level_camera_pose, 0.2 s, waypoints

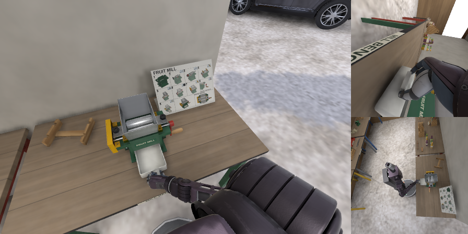R -100 703 243, -28 57 77, -94 0 -35, 30, tips 13 9 105, 12 66 105, 5 37 54, -8 34 49, -18 33 44. Base. Head -36 49. Camera 757, 0 76 65, 100 0 0
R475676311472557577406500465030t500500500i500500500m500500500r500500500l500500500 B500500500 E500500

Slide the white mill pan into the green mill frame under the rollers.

R472676319471557577406500465015t501519497i502482496m500501499l500501499
